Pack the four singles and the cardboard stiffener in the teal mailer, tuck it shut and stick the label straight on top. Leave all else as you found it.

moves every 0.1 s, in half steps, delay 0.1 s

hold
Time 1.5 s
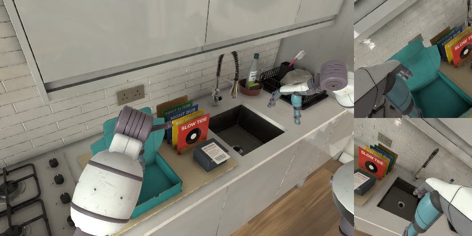C537 R619646456500600500452500588119t521486652i530630654m506630655e733646424 L466649394500600500547500412119t522514652i530370654m506370654e450657278

L500502500
R500502500
Re504494496 Le502492496
hold
Re509482492 L500500500e502482487
R500504500e510482490 Le502482485
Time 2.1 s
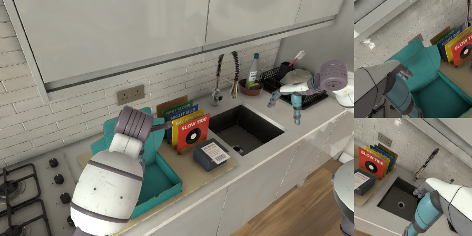C537 R619646456500600500452500588119t521486652i530630654m506630655e734645424 L466649394500600500547500412119t522514652i530370654m506370654e450656278

Re513474488 Le503474483
Re513476488 Le503476483
R500502500e513474488 Le504474480
Re513472488 L500504500e504472480
Re513474488 Le505474482
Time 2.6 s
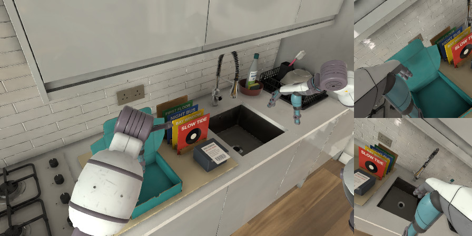C537 R619646456500600500452501588119t521486652i530630654m506630655e736640421 L466649394500600499547499412119t522514652i530370654m506370654e450651274

R500502500e513472488 Le505472482
Re512468486 Le505468479
Re513464485 Le505464479
Re513464485 Le506464480
Re513462485 Le506462480
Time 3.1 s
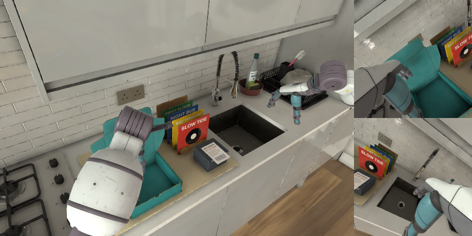C537 R619646456500600499452501588119t521486652i530630654m506630655e739632418 L466649394500600500547500412119t522514652i530370654m506370654e452643269

Re513460485 Le506460480
Re512462486 Le506462480
R500500500e509464486 Le506464483
Re509464486 L499498501e508462485
Re509462486 Le508462485
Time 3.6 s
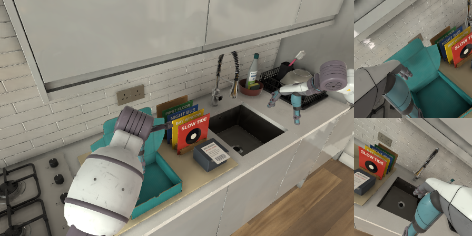C537 R619646456500600499452501588119t521486652i530630654m506630655e742623415 L466650394500600500547500412119t522514652i530370654m506370654e453633264

R500498500e508468488 L500500500e506468486
Re506476492 Le505476490
R500498500e503484494 L500498500e503484494
R501496501e502488496 L500494500e503488497
L500494500
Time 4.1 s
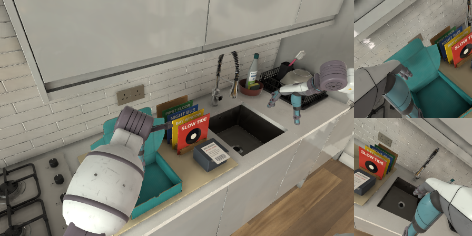C537 R619646456500600499452501588119t521486652i530630654m506630655e744616412 L466650394500600499547499412119t522514652i530370654m506370654e454626262

R500498500
L500500500
hold
hold
hold
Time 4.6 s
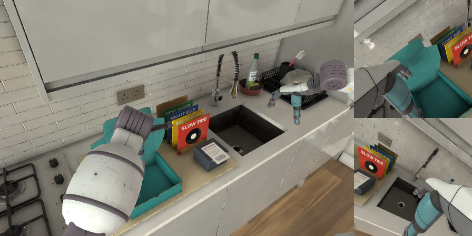C537 R619646456500600499452500588119t521486652i530630654m506630655e744615412 L466649394500600500547499412119t522514652i530370654m506370654e455626261

hold
Le501518504
Le504536513
Le506548519
Le508550520
Le509552522
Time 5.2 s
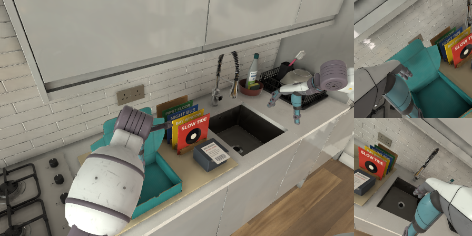C537 R619646456500600500452500588119t521486652i530630654m506630655e744615412 L466649394500600500547500412119t522514652i530370654m506370654e455631263

Le512556524
Le513558529
Le514560530
Le517562533
Le521562538
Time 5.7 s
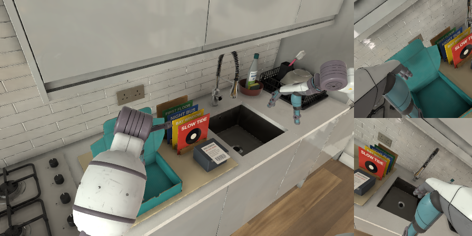C537 R619646456500600499452500588119t521486652i530630654m506630655e744615412 L466649394501600500547500412119t522514652i530370654m506370654e458645269

Le525564542
Le528566545
Le531564548
Le534562551
Le536560557
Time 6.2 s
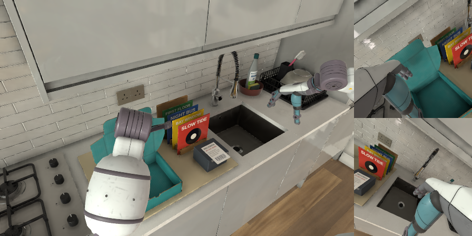C537 R619646456500600500452500588119t521486652i530630654m506630655e744615412 L466649394501600500547500412119t522514652i530370654m506370654e465662279

Le540560558
Le542556560
Le544550562
Le547548563
Le538536552
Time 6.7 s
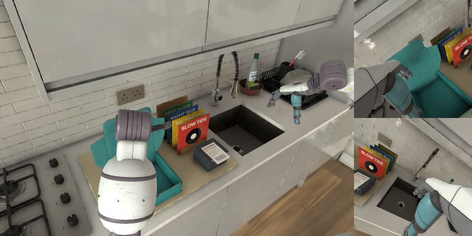C537 R619646456500600500452500588119t521486652i530630654m506630655e744615412 L465649393501600500548500412119t522514652i530370654m506370654e475677292

hold
hold
hold
hold
hold
